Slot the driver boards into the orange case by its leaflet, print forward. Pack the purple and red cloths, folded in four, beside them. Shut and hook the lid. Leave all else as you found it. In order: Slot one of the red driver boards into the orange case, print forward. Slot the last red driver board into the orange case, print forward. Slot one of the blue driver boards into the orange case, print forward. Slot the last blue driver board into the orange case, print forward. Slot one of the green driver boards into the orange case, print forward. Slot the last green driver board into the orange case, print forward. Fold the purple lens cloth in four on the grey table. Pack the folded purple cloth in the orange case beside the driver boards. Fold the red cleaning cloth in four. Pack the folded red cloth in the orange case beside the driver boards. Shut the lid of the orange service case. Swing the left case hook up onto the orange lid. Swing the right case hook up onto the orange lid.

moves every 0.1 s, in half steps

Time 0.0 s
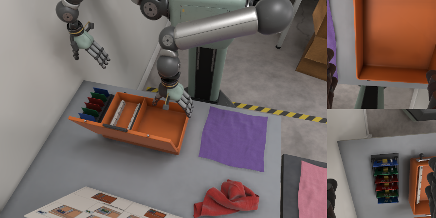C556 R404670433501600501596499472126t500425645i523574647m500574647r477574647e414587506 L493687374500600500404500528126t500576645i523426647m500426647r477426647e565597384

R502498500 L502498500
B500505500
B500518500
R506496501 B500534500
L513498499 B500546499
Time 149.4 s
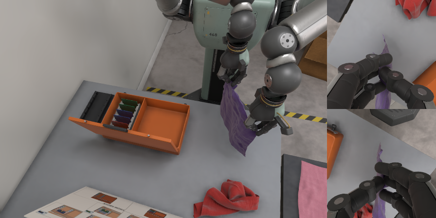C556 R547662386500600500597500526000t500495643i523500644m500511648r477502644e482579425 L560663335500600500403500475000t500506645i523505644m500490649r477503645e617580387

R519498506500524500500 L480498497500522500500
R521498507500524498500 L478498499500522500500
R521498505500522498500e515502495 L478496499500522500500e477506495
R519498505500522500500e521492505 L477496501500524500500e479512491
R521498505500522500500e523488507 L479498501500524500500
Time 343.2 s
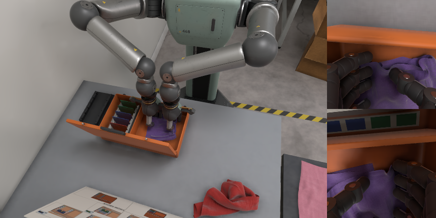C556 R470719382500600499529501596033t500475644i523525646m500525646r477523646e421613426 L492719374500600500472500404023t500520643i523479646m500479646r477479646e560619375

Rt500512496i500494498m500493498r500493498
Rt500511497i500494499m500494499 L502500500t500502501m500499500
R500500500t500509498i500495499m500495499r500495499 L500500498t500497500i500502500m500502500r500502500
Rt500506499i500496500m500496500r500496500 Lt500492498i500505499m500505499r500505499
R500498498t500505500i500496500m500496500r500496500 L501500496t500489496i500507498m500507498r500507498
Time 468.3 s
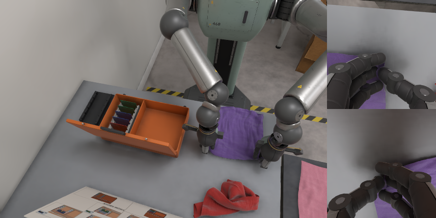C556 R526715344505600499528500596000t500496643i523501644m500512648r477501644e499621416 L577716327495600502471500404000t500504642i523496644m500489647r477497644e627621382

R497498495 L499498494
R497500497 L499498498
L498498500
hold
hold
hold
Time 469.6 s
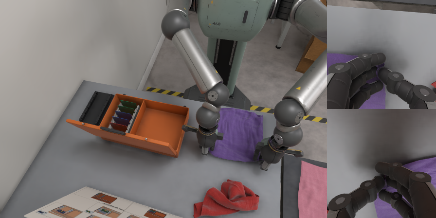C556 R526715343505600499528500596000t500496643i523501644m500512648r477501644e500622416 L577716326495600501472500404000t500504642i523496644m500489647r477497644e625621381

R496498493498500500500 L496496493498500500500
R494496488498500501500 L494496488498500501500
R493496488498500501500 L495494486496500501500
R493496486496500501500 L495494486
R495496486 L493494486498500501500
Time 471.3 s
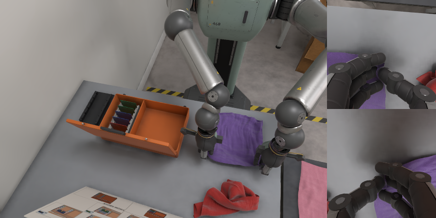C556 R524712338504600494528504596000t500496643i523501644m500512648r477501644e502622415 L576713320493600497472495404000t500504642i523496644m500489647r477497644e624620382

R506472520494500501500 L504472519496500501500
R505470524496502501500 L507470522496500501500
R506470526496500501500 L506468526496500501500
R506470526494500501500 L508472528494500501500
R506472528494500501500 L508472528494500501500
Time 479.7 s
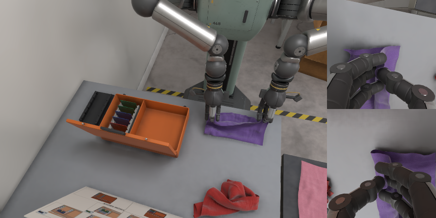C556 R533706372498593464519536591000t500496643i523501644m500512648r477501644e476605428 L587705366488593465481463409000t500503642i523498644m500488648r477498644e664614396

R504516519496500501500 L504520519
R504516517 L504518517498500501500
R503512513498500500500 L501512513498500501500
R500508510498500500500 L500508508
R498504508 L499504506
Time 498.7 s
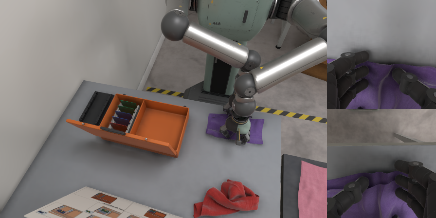C556 R563720383503600499598497480037t500473644i523527647m500527647r477527646e499622415 L556721355502600499403502524034t500525644i523474647m500474646r477474646e617620382

Rt500497501 Lt500508502i500499500
Rt500500501i500498500m500498500r500499500 Lt500503501i500501500m500500501r500501500
Rt500502500i500499500 Lt500499500i500502500m500501500
Rt500507498i500496499m500496499r500496499 Lt500495499i500504499m500503499r500504499
Rt500501500i500499500m500499500r500499500 Lt500494499i500504499m500504499
Rt500502500i500499500m500498500r500499500
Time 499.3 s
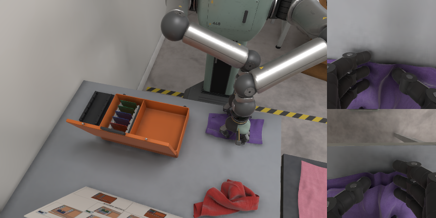C556 R563720383503600499598497480032t500475644i523524646m500525646r477525646e499622415 L556721355502600499403502524030t500523644i523477646m500476646r477476646e617620382

R500500502t500505499i500498500m500497500r500498500 Lt500497500m500502500
Rt500507498i500496499m500496499r500496499 Lt500497500m500502500r500502500
Rt500510497i500494499m500494499r500495499 Lt500496499i500502500m500504500r500503500
Rt500509498i500494499m500495499r500495499 Lt500494499i500503500r500504500
Rt500508498i500495499m500495499r500495499 Lt500491497i500505499m500507499r500506499
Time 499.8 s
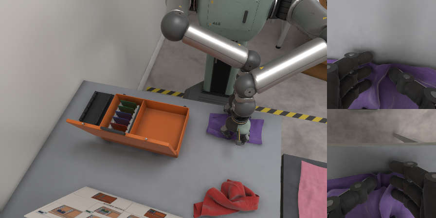C556 R563721383503600499598497480016t500485642i523519645m500519646r477520645e499622415 L557721355503600499403503524023t500519643i523480646m500478646r477479646e617620382

Rt500506498i500496499m500495499r500495499 Lt500491497i500506499m500507499r500506499
Rt500505499i500496499 Lt500492498i500505499m500507499r500506499
Rm500496500r500496500 Li500504499m500506499
Rt500504500i500497500 Lt500496499i500504499m500505499r500504499
Ri500497500m500497500r500497500 Lt500496500i500504500m500505500r500504500
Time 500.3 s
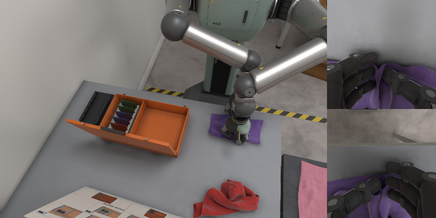C556 R563721383503600499598497480005t500491641i523514644m500513645r477514645e499622415 L557721355503600499403503524008t500510641i523486644m500484645r477486645e617620382

Rt500503500i500497500m500497499r500497500
Rt500503500i500497500m500497500r500497500 Lt500497500i500503500m500505500r500503500
Rt500503500i500497500m500497500r500497500 Lt500496499i500503500m500506499r500504499
Rt500503500i500497500m500497500r500497500 Lt500496499i500503500
Rt500503500i500497500m500497500r500497500 Lm500505499r500503499
Rt500503499i500497500m500497499r500497500 Lt500497499i500503499r500503499
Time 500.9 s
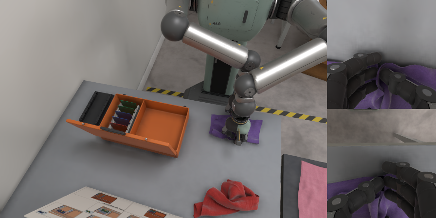C556 R563721383503600499598497480000t500495641i523509644m500510645r477509645e499622415 L556721355503600499403503524000t500506641i523491645m500488645r477491644e617620382

Rt500504499i500497500m500496499r500497500 Lt500497499m500505499r500503500
Ri500497500 Li500502500
Rt500504499m500495499r500498500 Lt500497499
Ri500498500r500498500 Lt500496499i500501500m500506499
Rm500494498r500498499 Li500501500r500501500
Rt500504498i500498499r500498499
Rr500498499 Li500501500m500507499r500502500
Lt500495498m500507498
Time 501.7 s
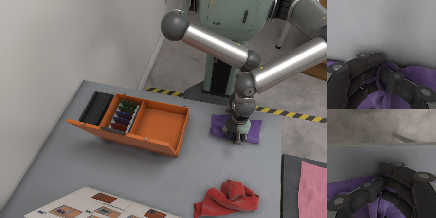C556 R563720383503600499598497480000t500497641i523504644m500510646r477505644e499622415 L556721355503600499403503524000t500506641i523494644m500488646r477493645e617620382

Ri500499500 Li500501500
Rt500504499 Li500502500m500507498r500502499
hold
Rm500493498 Lm500508498
Rr500499500
Rt500504498i500499500 Lt500494498
Rm500493498r500498500
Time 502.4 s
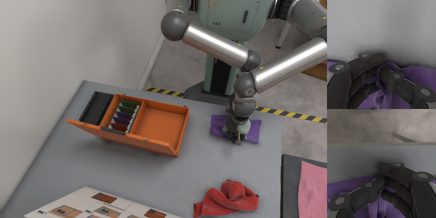C556 R563720383503600499598497480000t500498641i523503644m500509646r477504644e499622415 L556721355503600499403503524000t500505642i523496644m500488646r477494644e617620382

Rt500505498
Rm500492497 Lr500502500
Ri500499500
Li500501500
R500498502 L499502504t500494497m500509497
R500496502 L499498504r500502499
R500490502t500505498 L499494504
R500484502 L500486502
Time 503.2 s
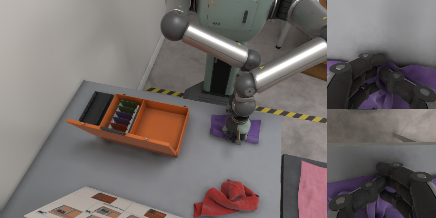C556 R563719383503600499598497480000t500498642i523502644m500510647r477503644e499622416 L556720355502600500403502524000t500505642i523497644m500488647r477495645e617619382

R499480504m500491497r500499500 L500480502
R499478504 L499478504
R498478501t500505498i500499500 L499478504
R498480500m500490496 L500478502
R500482502e503484505 L500478500
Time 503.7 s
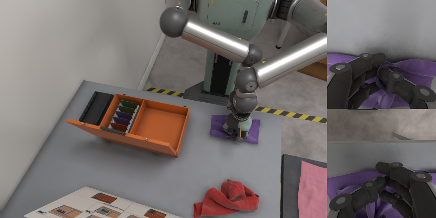C556 R563714383503600499598497480000t500498642i523501644m500510647r477502644e499619416 L556715355502600500403502524000t500505642i523497644m500488647r477496644e618617383

R500486502t500506497r500499500e505488503 L500484502
Rt500501500i500502501m500492497r500502501
Rt500496502i500504502m500495499r500504502
hold
Rt500495502i500505502m500498499r500505502
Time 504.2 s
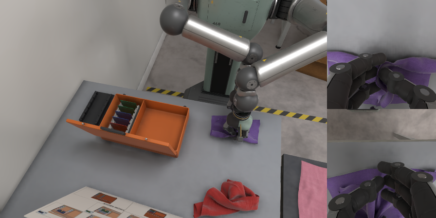C556 R563713383503600499598497480000t500495643i523504646m500509648r477505646e499617417 L556714355502600500403502524000t500505642i523497644m500488647r477496644e618616383

Rt500485502i500514502m500509500r500514502
R499498504t500476502i500523502m500517500r500523502 L499500504
Rt500473501i500527500m500522500r500526500 L500504502
R499496504t500477499m500516499r500519499 L500506502
Rt500486499i500512499m500513499r500512499 L500506502
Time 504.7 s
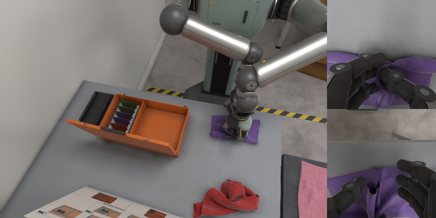C556 R563713384503600499598497480045t500467645i523532647m500530647r477532647e499617417 L556715355502600500403502524000t500505642i523497644m500488647r477496644e618616383

R501498504 L499506504
L500506502
R501498504r500501500 L500506502
R499498506 L500506502
L500506502
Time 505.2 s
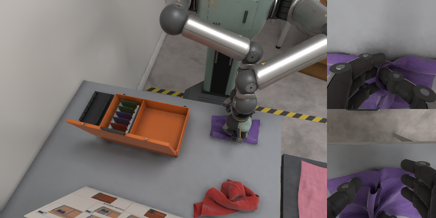C556 R563713384503600499598497480055t500463645i523536647m500536647r477536647e499617417 L556717355502600500403502524000t500505642i523497644m500488647r477496644e618617382

R499496504 L500506502
L500506502
R501498504 L499506504
L499504504
R499498504 L500502502
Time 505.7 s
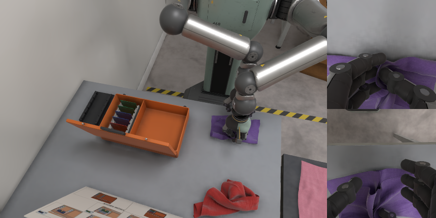C556 R563712385503600499598497480056t500463645i523536647m500536647r477536647e499617417 L556719356502600500403502524000t500505642i523497644m500488647r477496644e618619382

L500502502
hold
hold
hold
hold
R498500500t500501500i500499500m500498500r500499500
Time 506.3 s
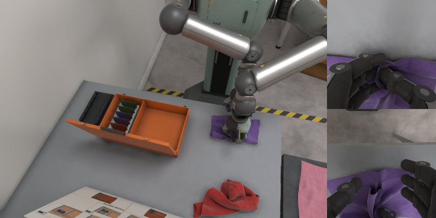C556 R563712385503600499598497480055t500463645i523536647m500536647r477536647e499617417 L556719356502600500403502524000t500505642i523497644m500488647r477496644e618619382

R497502497498498501500t500503500
R497506497498496501500t500507499i500497499m500496499r500497499
R495508495496494501500t500501500i500499500m500499500r500499500
R496510493496494501500r500499500
R495512495496494501500
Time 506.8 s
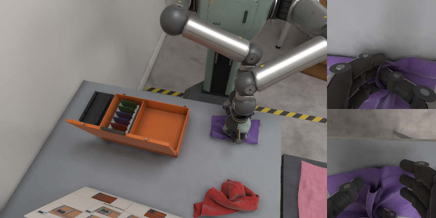C556 R562715382502600497599498484051t500465645i523534646m500534647r477534646e499617417 L556719355502600500403502524000t500505642i523497644m500488647r477496644e618619382

R497514495496494501500
R497514497496494501500
R497514497
R497516497
R498512500
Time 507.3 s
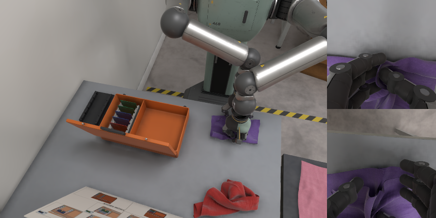C556 R562719381502600494599498487052t500465645i523534647m500534647r477534646e499619416 L556719355502600500403502524000t500505642i523497644m500488647r477496644e618619382

R500508502
R500504502
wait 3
R498500501
R498502501
R500502502
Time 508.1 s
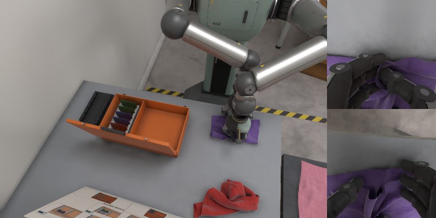C556 R562720381502600494599498487051t500465645i523534647m500534647r477534646e499620416 L556719356502600500403502524000t500505642i523497644m500488647r477496644e618619382

hold
hold
R500502502
R500504502
Rt500499501
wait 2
R498504501500500502500
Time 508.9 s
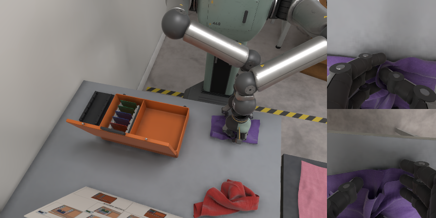C556 R562720381501600494599498487052t500464645i523534647m500534647r477534646e500620416 L556719356502600500403502524000t500505642i523497644m500488647r477496644e618619382

hold
R500504502501500502500
L500498502
R497504503500500500500
R497504503
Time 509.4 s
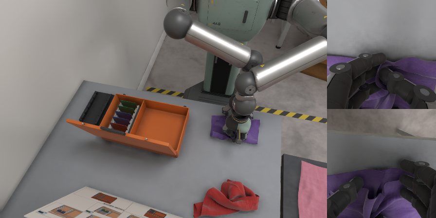C556 R562720381499600495599500487052t500464645i523534646m500534647r477534646e501620416 L556719356502600500403502524000t500505642i523497644m500488647r477496644e618619382

Rt500502500i500498501m500498500r500499501
Rt500503499i500499500r500499500
Rt500508498i500496499m500496499r500496499
Rt500513497i500493499m500494499r500494499
Rt500510498i500494500
Rt500509499i500492500m500494500r500495500
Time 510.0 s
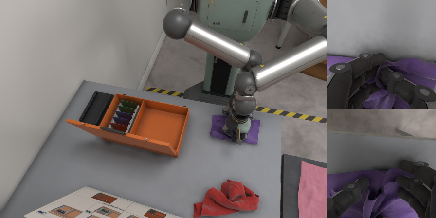C556 R562721381500600495599499487037t500474643i523532646m500528646r477529646e501621416 L556719356502600500403502524000t500505642i523497644m500488647r477496644e618619382

Rt500494502i500498501m500502501r500501501
Rt500494502m500501501r500500501
Ri500497501
Rt500499501m500498500r500497500
Ri500495501
Rt500501500i500499500r500499500
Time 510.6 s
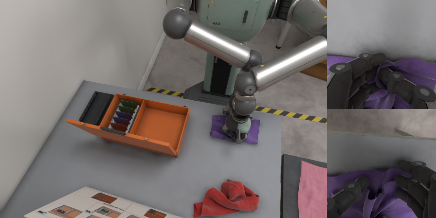C556 R562720381500600495599499487037t500472645i523530647m500527647r477526647e501620416 L556719356502600500403502524000t500505642i523497644m500488647r477496644e618619382

Rt500506498i500496499m500496499r500497499
Rt500511498i500494499m500494499r500495499
Rt500509498m500495499
Rt500510498i500492499m500495499r500495499
Rt500495502i500495501m500502501r500501501
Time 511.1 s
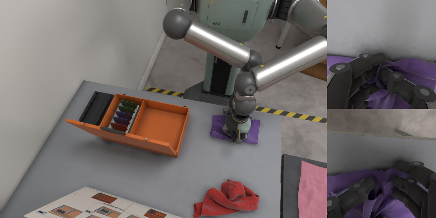C556 R562721381500600495599499487021t500482643i523526646m500521646r477521646e501621416 L556719356502600500403502524000t500505642i523497644m500488647r477496644e618619382

Rt500495502i500499501m500501501r500500501
Ri500497501
Rt500499501i500496500m500498500r500498500
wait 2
Ri500496500
Ri500496500
Rt500503499i500499500m500499500r500498500
Rt500507498i500497499m500497499r500496499
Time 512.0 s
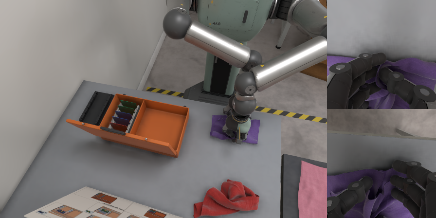C556 R562720381500600495599500487024t500479645i523524646m500520646r477520647e501620416 L556719356502600500403502524000t500505642i523497644m500488647r477496644e618619382

Rt500510497i500496499m500495499r500495499
Rt500507498m500496499
Rt500495502i500497501m500503501r500503501
Rt500493502i500497501m500504501r500504501
Rt500493502i500496502
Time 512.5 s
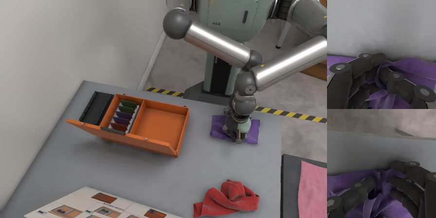C556 R562720381500600495599499487021t500481644i523522646m500520646r477519647e501621416 L556719356502600500403502524000t500505642i523497644m500488647r477496644e618619382

hold
Rt500496501i500496501
Rt500498500
Rt500499500
Ri500496500
Rt500503500m500498500r500498500
Rt500504499i500496499
Rt500508498i500494498m500496499r500495499
Rt500512496i500491497m500494498r500493498
